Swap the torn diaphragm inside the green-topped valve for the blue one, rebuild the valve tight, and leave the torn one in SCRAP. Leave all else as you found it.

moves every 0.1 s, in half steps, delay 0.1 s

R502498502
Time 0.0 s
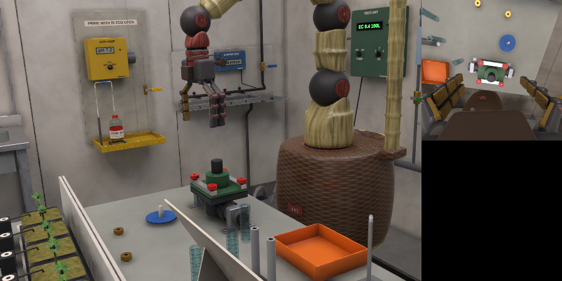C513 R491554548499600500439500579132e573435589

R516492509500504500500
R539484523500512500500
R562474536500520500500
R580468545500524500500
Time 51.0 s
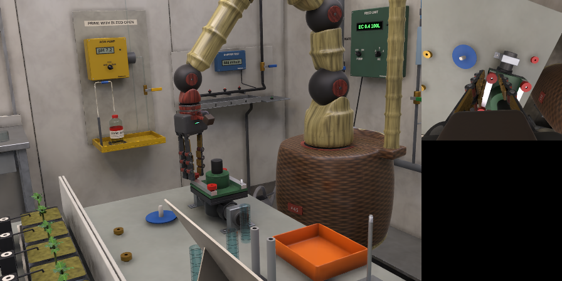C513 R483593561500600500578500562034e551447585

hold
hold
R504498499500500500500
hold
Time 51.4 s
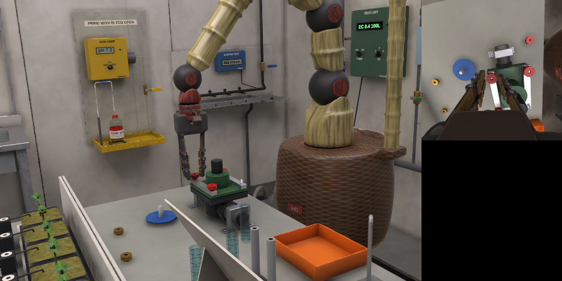C513 R483593562500600500595500532030e551447585

R502496500
hold
R502496500500492500493
R502496500500450500504
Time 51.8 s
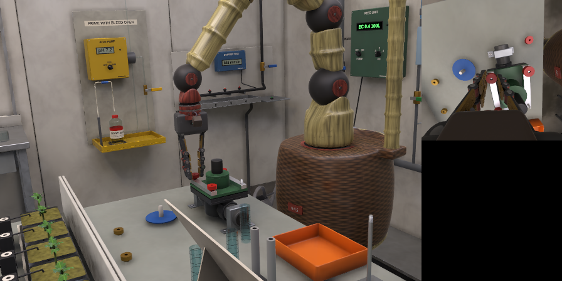C513 R483593562500600500595500531025e551447585

R502496500498404500500
R502496500498376500500
R500496500498370500500
R502496500498370500500
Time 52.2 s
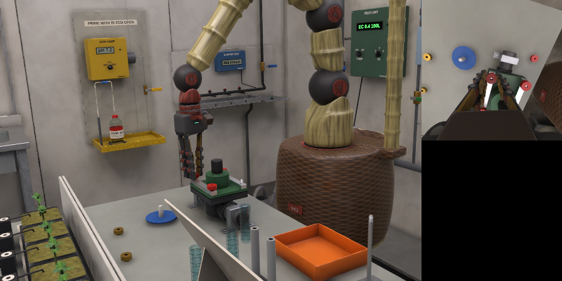C513 R483593562500600500573500568025e551447585

R502496500498372500500
R502496500498372500500
R502496500498370500500
R502496500498370498500
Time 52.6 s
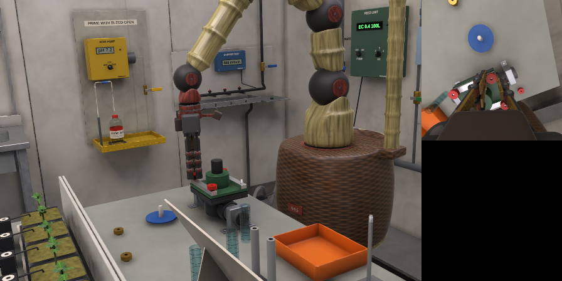C513 R483593562500600500482500598025e551447585

R502496500498370498500
R502496500498370498500
R502496500498370500500
R502496500498372500500
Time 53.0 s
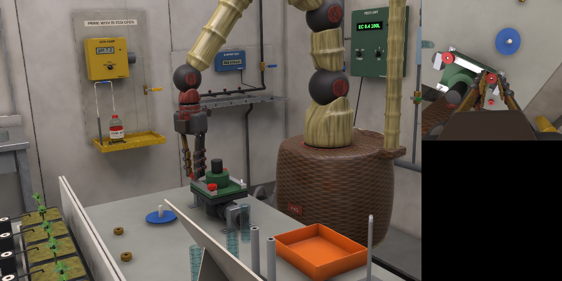C513 R482593562500600500411500546025e551447585

R502496500500372500500
R502496500500370500500
R502496500500370498500
R502496500500370498500
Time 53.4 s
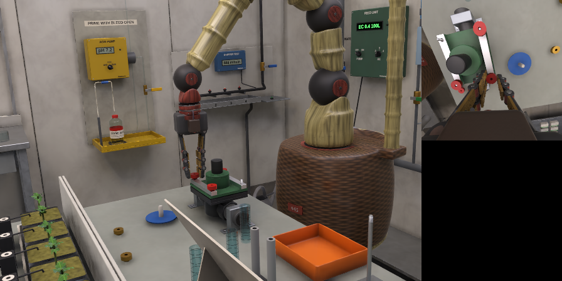C513 R482593561500600500408500460025e551447585

R502494500498370500500
R502492500498370500500
R502490500498378500500
R502490500500420500500
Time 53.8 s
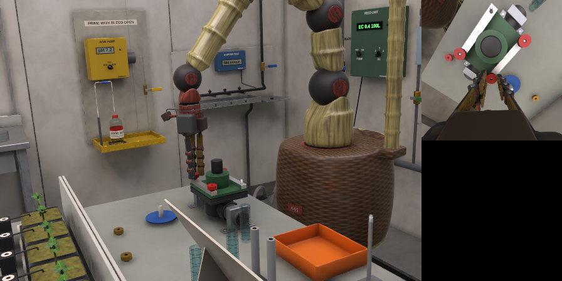C513 R483593561500600500474500403025e551447585

hold
R502496502500494500500
hold
hold
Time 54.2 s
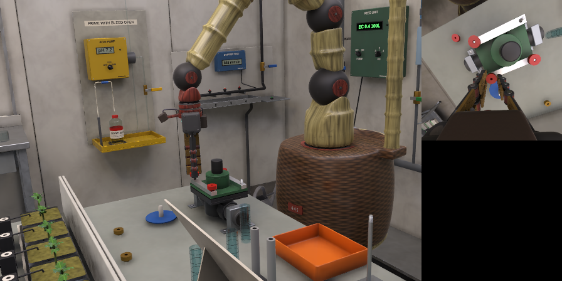C513 R483592561500600500510500400025e551447585

hold
R502486502
R502472502500508500500
R497456505500548500500
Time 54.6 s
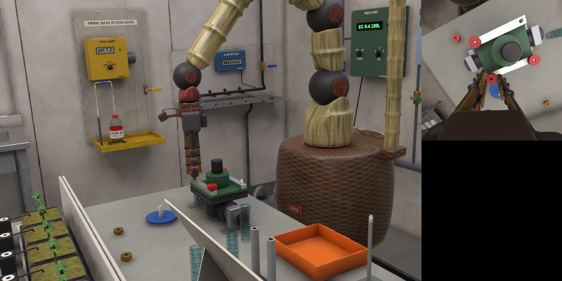C513 R483590561500600500510500400025e552447585

R490450510500592500500
R472460524500616500500
R458478535502622500500
R449494543502622500500
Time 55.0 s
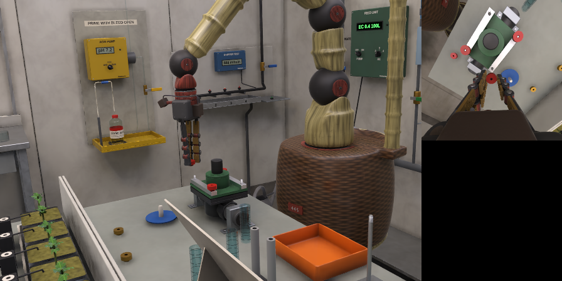C513 R480583563500600500459500409025e555444588

R446498546502622502500
R446500548502622502500
R450500545502624502500
R455506540502624502500
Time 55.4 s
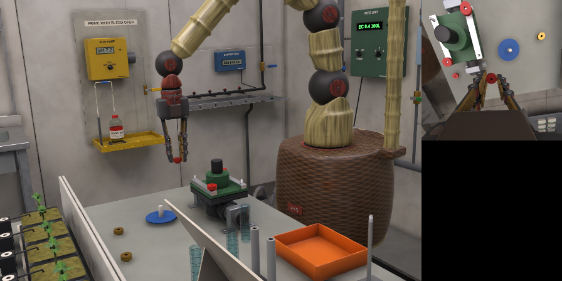C513 R468583573501600500402501481025e548446590

R462516532502622502500
R473530526500622502500
R479538518500622502500
R490548512502622502500
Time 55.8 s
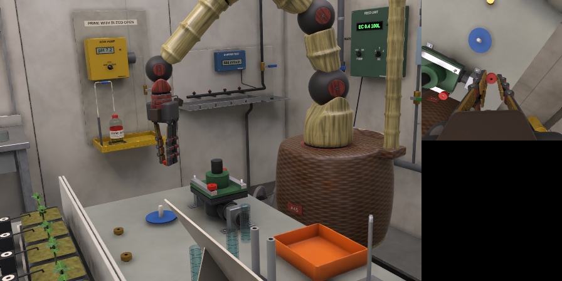C513 R460587580500600500421500562025e541450592

R495556507502622500500
R500564502500624502500
R502568500500624502500
R504568499502622502500
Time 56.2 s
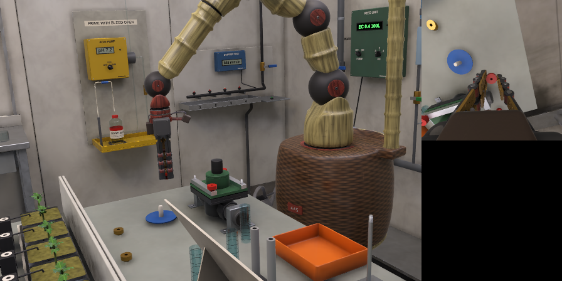C513 R459600581500600500495500600025e533456592

R504568501500620500500
R502564500500616502500
R504560501500602502500
R504546499500564502500
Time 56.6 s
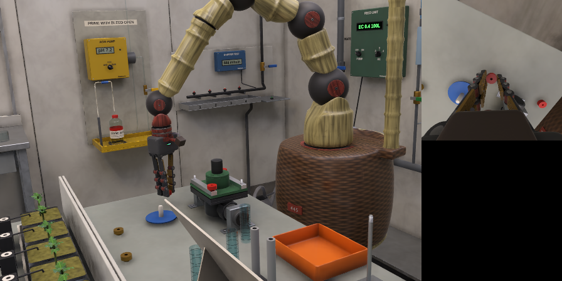C513 R459614581500600500569500572025e526463591

R504532499500526500515
R502516500
hold
R502498500500500502500
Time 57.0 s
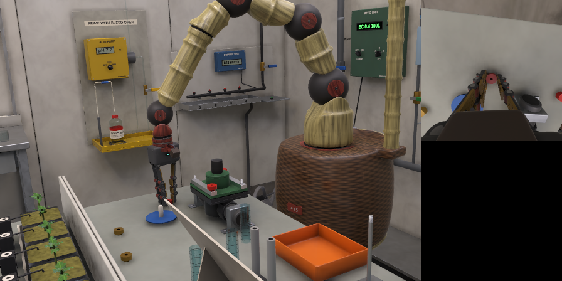C513 R459620581501600500582500557026e522468590

hold
hold
hold
hold
R502476502
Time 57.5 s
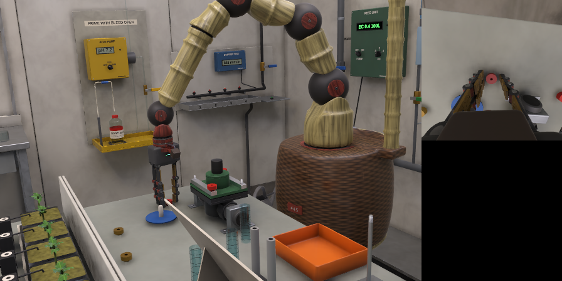C513 R459621581500600500582500557040e522468590

R504454501500504500500
R502424500500520500500
R504406499500542500500
R502382500500560500500
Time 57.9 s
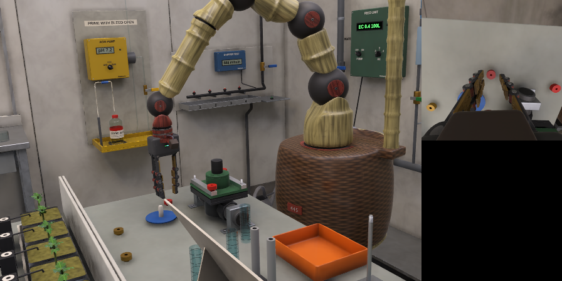C513 R459611581500600500587500550040e526463591

R508372498500572500500
R535380493502582498500
R567400487502588498500
R602438481502586498500
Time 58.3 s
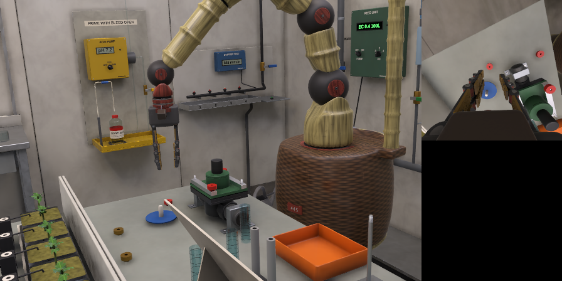C513 R463587580500600500600500501040e540451593

R626472477500582500500
R640494474500578500500
R638498474500576498500
R620502478500568498500
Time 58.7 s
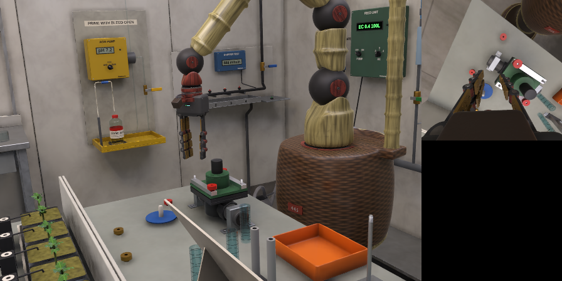C513 R487582575499600500585501447040e560442593

R598512482500560498500
R563532489500548498500
R532548496499538496500
R508550500500522498500
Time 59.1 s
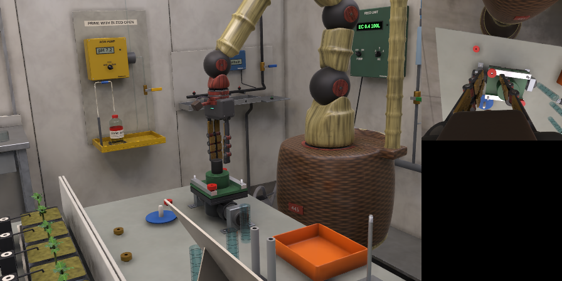C513 R504586572499600500558501418040e572439593

R502538502500510498475
R502518502
hold
hold
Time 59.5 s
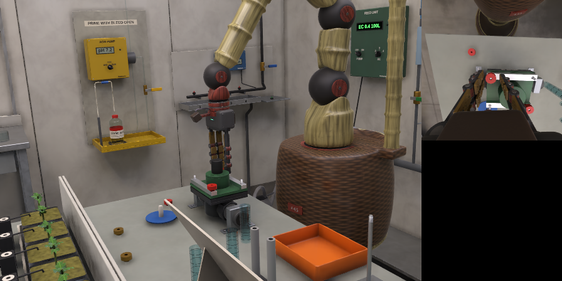C513 R504593572500600500552500414040e566442591

hold
hold
hold
hold
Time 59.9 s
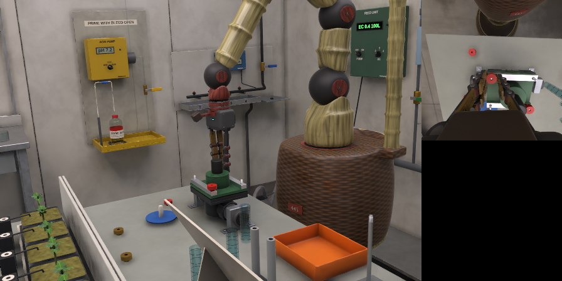C513 R504593572500600500552500414026e566442592

hold
hold
hold
hold
